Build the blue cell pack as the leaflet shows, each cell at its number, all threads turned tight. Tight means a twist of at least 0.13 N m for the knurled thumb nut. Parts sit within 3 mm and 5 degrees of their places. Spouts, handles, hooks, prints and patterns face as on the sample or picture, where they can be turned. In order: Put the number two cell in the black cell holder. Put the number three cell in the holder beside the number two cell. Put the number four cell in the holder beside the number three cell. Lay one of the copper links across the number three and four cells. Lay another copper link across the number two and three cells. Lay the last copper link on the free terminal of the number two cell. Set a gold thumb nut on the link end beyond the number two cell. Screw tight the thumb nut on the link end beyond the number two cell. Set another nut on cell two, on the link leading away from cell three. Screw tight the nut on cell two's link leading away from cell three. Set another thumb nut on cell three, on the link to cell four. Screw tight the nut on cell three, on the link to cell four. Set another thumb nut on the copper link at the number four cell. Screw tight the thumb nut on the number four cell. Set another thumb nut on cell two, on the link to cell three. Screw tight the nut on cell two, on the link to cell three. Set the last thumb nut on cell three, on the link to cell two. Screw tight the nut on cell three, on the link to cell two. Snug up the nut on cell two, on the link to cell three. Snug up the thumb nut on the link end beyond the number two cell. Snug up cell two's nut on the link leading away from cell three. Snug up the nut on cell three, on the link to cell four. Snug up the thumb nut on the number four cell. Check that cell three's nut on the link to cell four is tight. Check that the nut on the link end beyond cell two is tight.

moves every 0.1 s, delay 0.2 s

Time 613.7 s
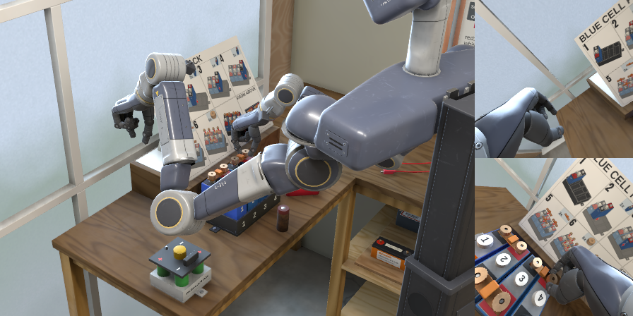C531 R511735642500600500410500544006t513531624i516560625m507544565r490541557l479541552e605716616 L447690584500600500579501438014t515474625i515433625m506456574r490460566l478461559e477696515

R502499500500519500500r499501499
R502499499500520500500t504514496i501484494r500501499
R502499499500520499500t505512496i501487495r500501499
R502499499500519499500t506514496i502485494r500501499e489495500
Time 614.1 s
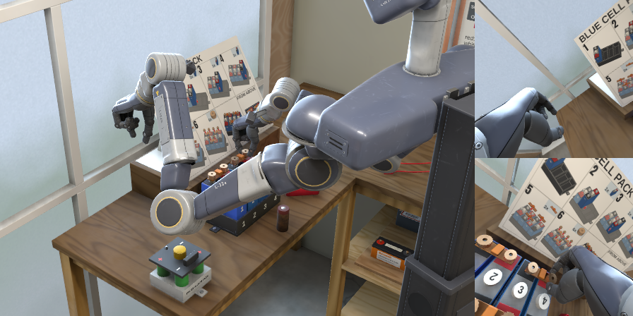C531 R511735642499600500427500568006t513531624i517560626m507545563r490542556l478542551e602717613 L447690584500600500579501438014t515474625i515433625m506456574r490460566l478461559e477696515

R502499499500519500500t507516495i502483493
R502499499500516500500t508517495
Ri502483494
Rt510517495
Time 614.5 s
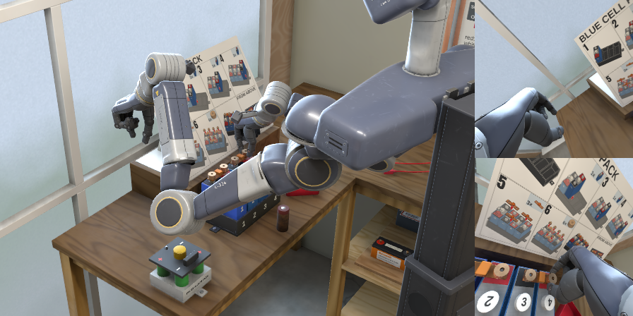C531 R511735642500600500449500586006t511532623i516560625m507545563r490543556l478542551e598716612 L447691584500600500579500438014t515474625i515433625m506456574r490460566l478461559e477696515

R503499499500501500500
hold
R502499499t511517495
Rt507509498i501490497
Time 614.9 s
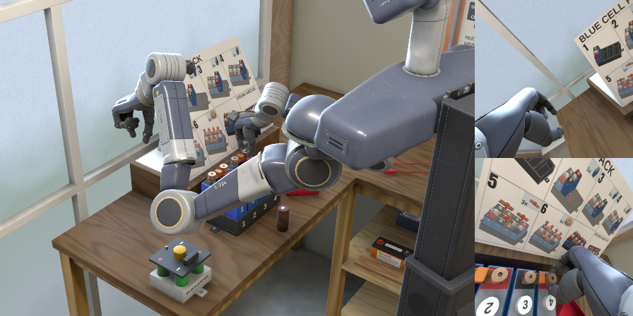C531 R511735642499600500453500588006t511532623i517560625m507545563r490543556l478542551e597715612 L447690584500600500579501438014t515474625i515433625m506456574r490460566l478461559e477696515

Rt501501500i500499500
Rt500499500i500501500
Rt500497500i499503500
Rt500496500i499503500
Rt501494500i499506499m500499502r500499502l500499501
Rt502496500i499506499m500499506r500499504l500498504
Rt503498501i499504500r500498507l501497504
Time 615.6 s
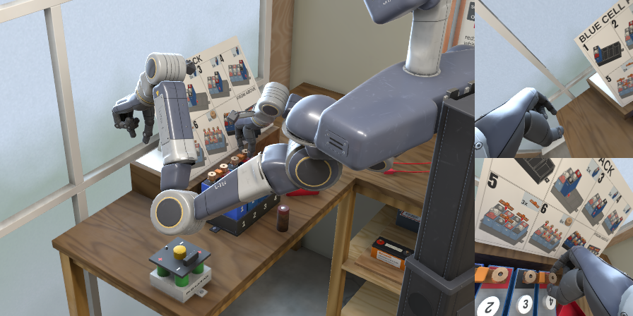C531 R511735642500600500453500588011t510529624i516564626m507545563r490543556l478542551e596715611 L447690584500600500579501438014t515474625i515433625m506456574r490460566l478461559e477696515

Rt503500500m500500506l501499505
Rm500500506
Rt502500500i500499500r500500502l500500503
Rr500500502
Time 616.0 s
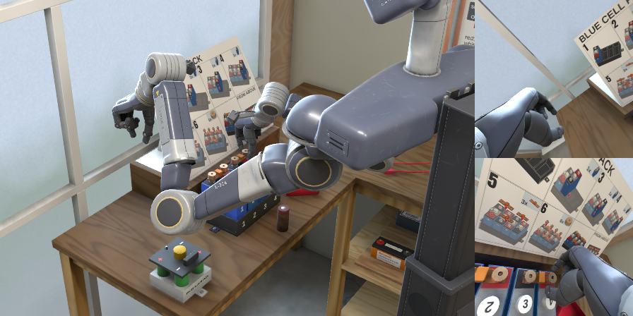C531 R511735642500600500453500588017t513525624i515570626m507544569r490541562l479539555e596715611 L447690584500600500579501438014t515474625i515433625m506456574r490460566l478461559e477696515

R501498500m499500502r500500502l500500502
R501495500r500500502
R501492499500499500500l501500501
R500489497500497500500l501500501
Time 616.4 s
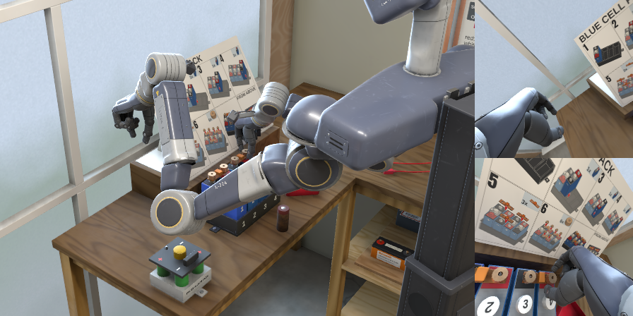C531 R511735642500600500453500588017t515525624i515569626m507543573r490540564l478539558e596715612 L447690584500600500579501438014t515474625i515433625m506456574r490460566l478461559e477696515

R497489494500493500500
R494492490500488500500
R493496488500484500500
R492498487500482500500
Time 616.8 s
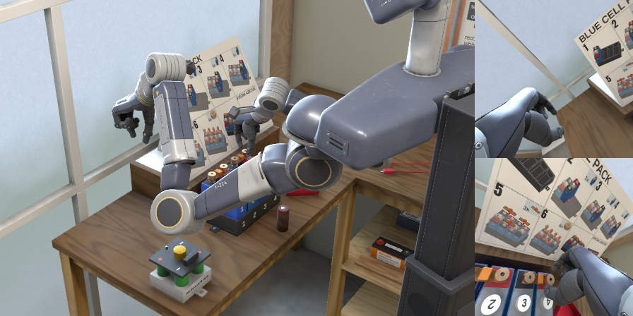C531 R510731641500600500448500585017t515525624i515569626m506543574r490540566l479539559e595714612 L447690584500600500579501438014t515474625i515433625m506456574r490460566l478461559e477696515

R492500486500482500500
R492502486500483501500
R493505489500487501500
R497509494500493500500
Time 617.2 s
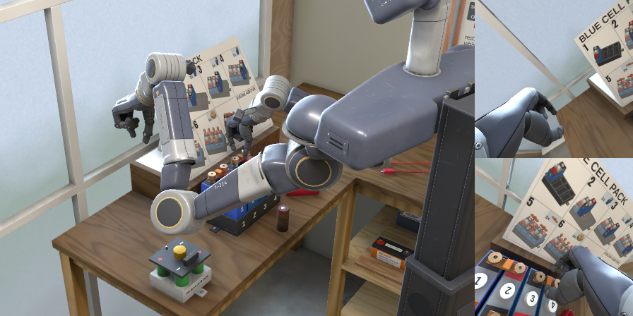C531 R506731635501600500428500570017t515525624i515569626m506543574r490540566l479539559e596714613 L447690584500600500579501438014t515474625i515433625m506456574r490460566l478461559e477696515

R500510497
R502508499
R502505500
hold
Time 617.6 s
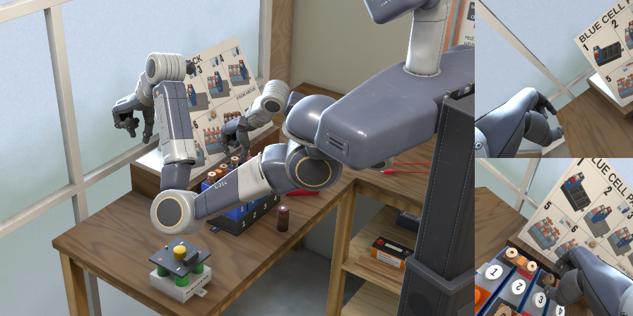C531 R504733632500600500420500560017t515525624i515569626m506543574r490540566l479539559e597715612 L447690584500600500579501438014t515474625i515433625m506456574r490460566l478461559e477696515

hold
hold
R501500500500492500500
R501500499500483500500e506497508
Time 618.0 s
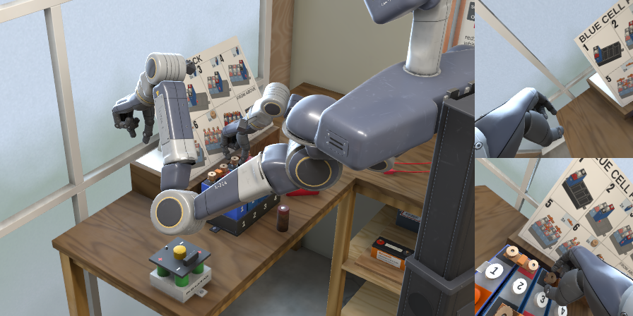C531 R504735632500600500420500560016t515525624i515569626m506543574r490540566l479539559e597715612 L447690584500600500579501438014t515474625i515433625m506456574r490460566l478461559e477696515

R501499500500481500500
R502499500500481501500t500498501
R502499499499481501500
R502499500499482500500
